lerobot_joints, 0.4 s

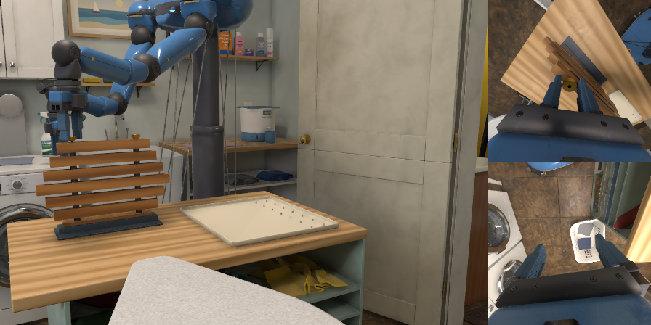R joints -22 28 77 0 -106 26, 562 -18 1016, 0 0 -100, 7 100 0, 94. L joints 19 56 45 0 -101 91, 685 430 1123, 0 0 -100, -93 -36 0, 32. Torso joints 828. Base. Camera 1156 1673 1245, -66 -73 -16, -74 67 0
{"right_j1.pos": -22.2, "right_j2.pos": 28.3, "right_j3.pos": 77.1, "right_j4.pos": 0.1, "right_j5.pos": -105.6, "right_j6.pos": 26.3, "right_grip.pos": 100, "left_j1.pos": 19.5, "left_j2.pos": 56.3, "left_j3.pos": 44.9, "left_j4.pos": 0.0, "left_j5.pos": -101.0, "left_j6.pos": 91.5, "left_grip.pos": 34, "t1.pos": 828.0, "forward.pos": 0.0, "left.pos": 0.0, "turn_left.pos": 0.0}

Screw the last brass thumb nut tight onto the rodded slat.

{"right_j1.pos": -22.2, "right_j2.pos": 28.3, "right_j3.pos": 77.1, "right_j4.pos": 0.1, "right_j5.pos": -105.6, "right_j6.pos": 26.3, "right_grip.pos": 100, "left_j1.pos": 19.6, "left_j2.pos": 56.4, "left_j3.pos": 44.7, "left_j4.pos": 0.0, "left_j5.pos": -101.0, "left_j6.pos": 142.4, "left_grip.pos": 34, "t1.pos": 828.0, "forward.pos": 0.1, "left.pos": 0.0, "turn_left.pos": 0.0}
